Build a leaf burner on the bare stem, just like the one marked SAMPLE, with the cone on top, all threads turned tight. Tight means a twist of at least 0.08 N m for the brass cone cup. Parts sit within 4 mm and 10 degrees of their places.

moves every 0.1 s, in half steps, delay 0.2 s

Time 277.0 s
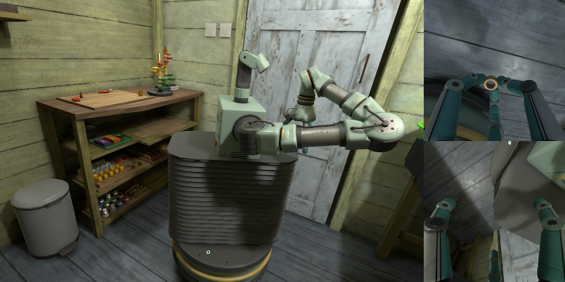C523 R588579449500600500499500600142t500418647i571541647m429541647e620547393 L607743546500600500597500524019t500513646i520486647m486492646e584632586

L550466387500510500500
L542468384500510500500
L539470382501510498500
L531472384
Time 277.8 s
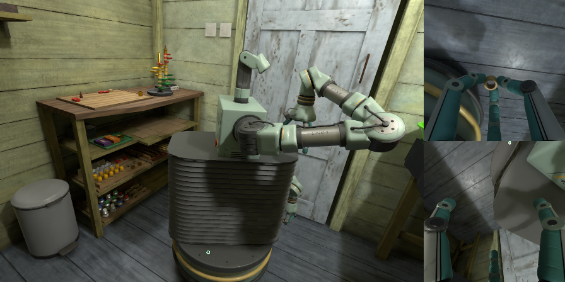C523 R588579448500600500499500600142t500418647i571541647m429541647e620547393 L626731502500600500599500512019t500513646i520486647m487492646e603632555

hold
hold
hold
hold
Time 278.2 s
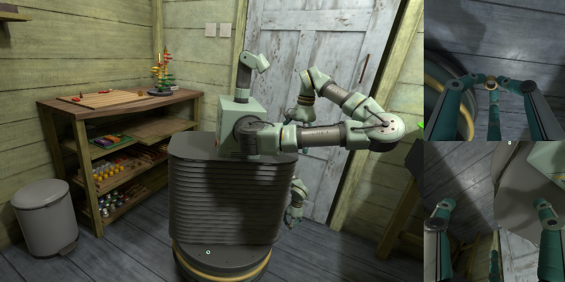C523 R588579448500600500499500600142t500418647i571541647m429541647e620547393 L628729493500600500599500511020t500513646i520486647m486492646e605632547

hold
L499496502
hold
Lt501495498i485508493m509501496
L499498502
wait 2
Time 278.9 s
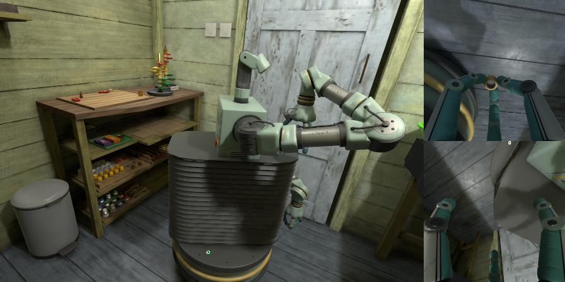C523 R588579448500600500499500600142t500418647i571541647m429541647e620547393 L628729493500600500599500511020t500513646i520486647m486492646e605632547

hold
L500496500
R499492502e499496497 L500492500e502490497
R499484502e499488497 L500484500e502484497
R497476501e499480497 L500476500e502476497
R496470502e499474497 L497468501e499472497
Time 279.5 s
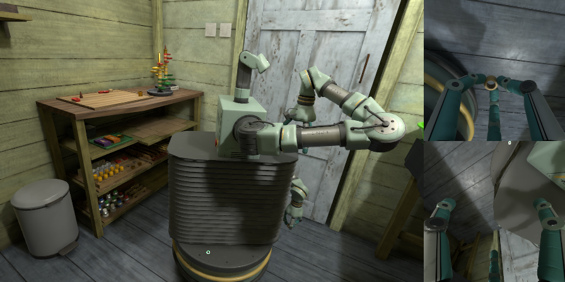C523 R588579448500600500499500600142t500418647i571541647m429541647e620546393 L628729493500600500599500511020t500513646i520486647m486492646e605631547

R497462501e499466497 L498460499e499464497
R497454501e499458497 L500454500e499456497
R497446501e498452496 L500446500e501452498
R497440501e496446495 L499440502e503446502
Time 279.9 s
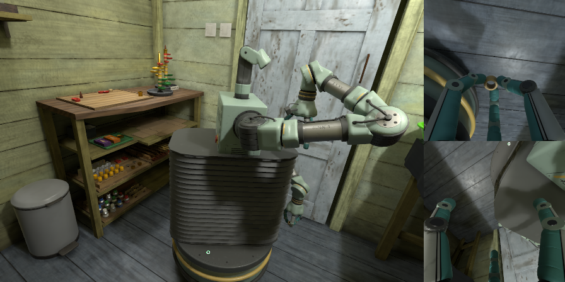C523 R588574448500600500499500600142t500418647i571541647m429541647e620541393 L628723493500600500599500511020t500513646i520486647m486492646e605626547

R499438502e496444495 L499438502e503446502
R499442502e498446496 L499440502e502446501
R497444501e499448497 L500442500e501448498
R497446501e499450497 L500446500e499450497
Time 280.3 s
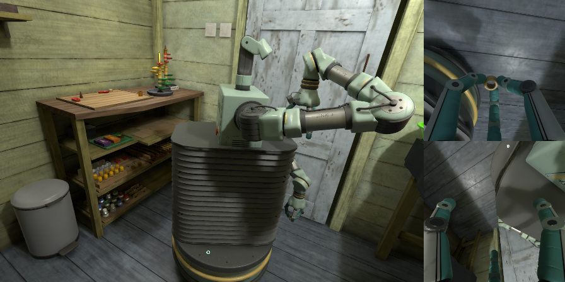C523 R588563448500600500499500600142t500418647i571541647m429541647e620531393 L628713493500600500599500511020t500513646i520486647m486492646e606616548

R496448502e499450497 L498448499e499450497
R496448502e499452497 L497448501e499450497
R497450501e499454497 L497450501e499452497
R497448501e499454497 L500448500e501452498
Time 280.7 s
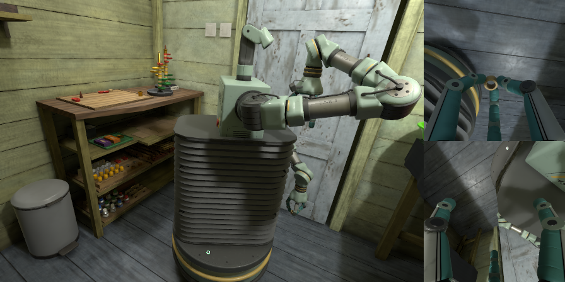C523 R588555448500600500499500600142t500418647i571541647m429541647e619521393 L628704493500600500599500511020t500513646i520486647m486492646e606607548

R499454502e499458497 L500452500e498456496
R499450502e499454497 L500450500e499452497
R497452501e499454497 L499450502e498452496
R497446501e498450496 L499446502e499450497
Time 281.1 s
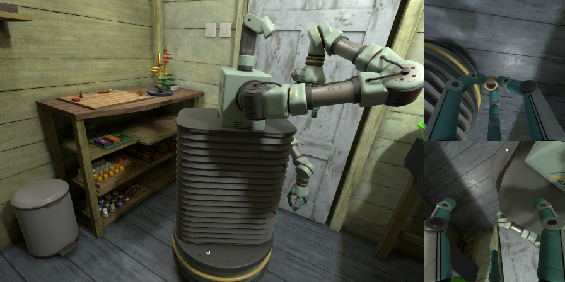C523 R588544448500600500499500600142t500418647i571541647m429541647e620512393 L628694493500600500599500511020t500513646i520486647m486492646e606597548

R496448502e499452497 L497448501e499450497
R496446502e498450496 L497446501e501450498
R497450501e498452496 L500448500e499452497
R497450501e499454494 L500450500e499452497
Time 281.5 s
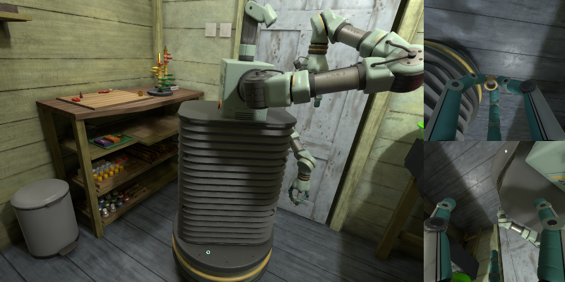C523 R588535448500600500499500600142t500418647i571541647m429541647e620503393 L628685493500600500599500511020t500513646i520486647m486492646e606588548

R497450501e498454496 L499448502e499452497
R497450501e499454497 L497450501e499452497
R496448502e499452497 L500446500e501450498
R496450502e499454497 L498450499e501452496
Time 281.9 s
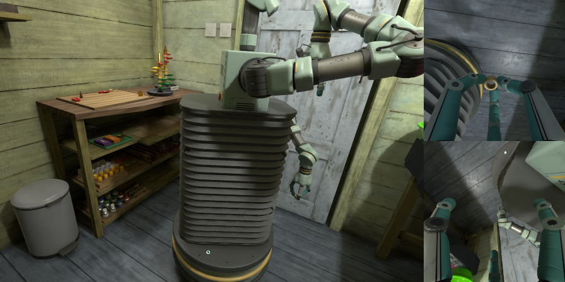C523 R588526448500600500499500600142t500418647i571541647m429541647e620494393 L628676493500600500599500511020t500513646i520486647m486492646e606579548

R499450502e498454496 L498448499e499452497
R499448502e499454494 L497448501e499452497
R497448501e499454494 L499448502e499452497
R496450502e499454497 L499450502e499452497
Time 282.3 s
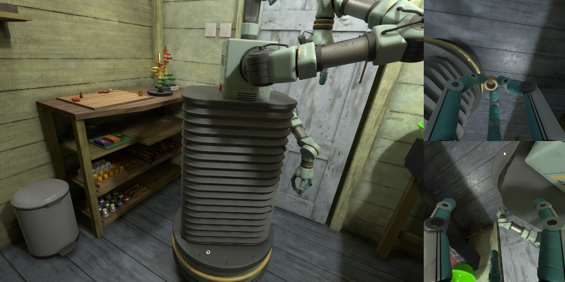C523 R588517448500600500498500600142t500418647i571541647m429541647e620485393 L628667493500600500599500511020t500513646i520486647m486492646e606570548

R496452502e499454497 L499452502e499454497
R496450502e498454496 L497450501e499454497
R497452501e499456494 L497452501e499454497
R497450501e499454494 L500448500e499452497
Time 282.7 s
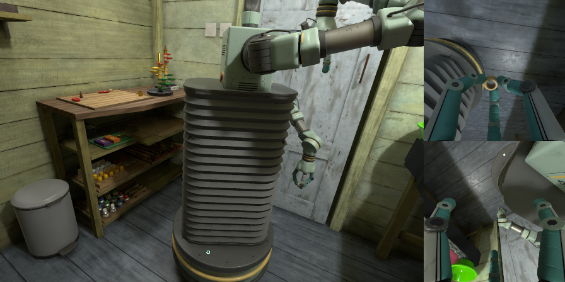C523 R588508448500600500499500600142t500418647i571541647m429541647e620476393 L628658493500600500599500511020t500513646i520486647m486492646e606561548

R497450501e499454494 L500448500e501452496
R497448501e498452496 L500448500e499450497
R496448502e499454497 L497448501e499452497
R496452502e499456497 L497452501e499452497
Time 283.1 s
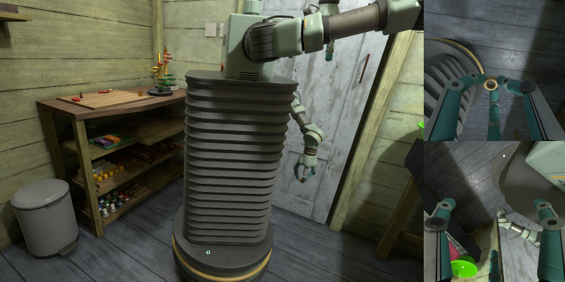C523 R588499448500600500499500600142t500418647i571541647m429541647e620467393 L628649493500600500599500511020t500513646i520486647m486492646e606552548

R496458502e501460496 L497458501e497456493
R497466501e502468497 L499466502e495462490
R497474501e501476496 L499472502e495472492
R497482501 L497480501e498482496
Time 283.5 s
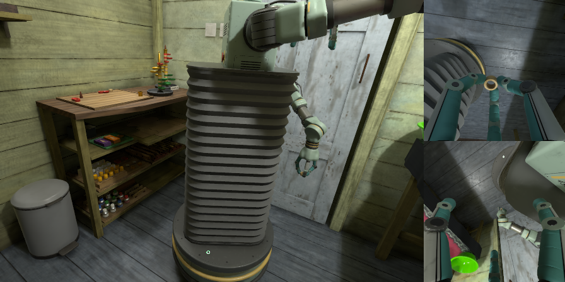C523 R588491448500600500499500600142t500418647i571541647m429541647e620458393 L628640493500600500599500511020t500513646i520486647m486492646e606543548

L497490501
hold
hold
hold
